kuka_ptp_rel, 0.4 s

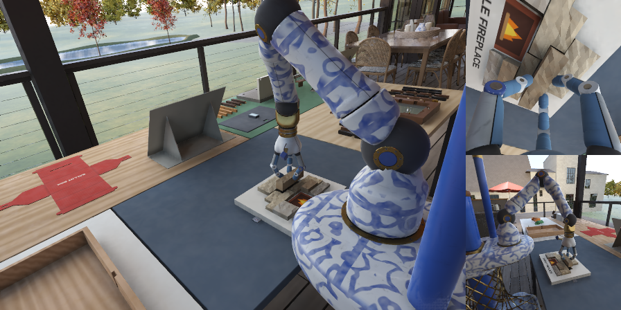R joints -8 43 -41 119 48 37 -64, 413 -171 73, -1 1 -100, 100 -6 -1, 34, tips 0 -28 147, 21 12 145, -19 12 145. Torso joints 583. Base. Camera -72 534 600, 65 -61 -46, -71 -69 -10

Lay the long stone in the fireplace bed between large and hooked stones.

PTP_REL {A1 0.43, A2 1.78, A3 0.43, A4 -1.55, A5 -0.33, A6 1.01, A7 0.89}
GRIP(18.4)
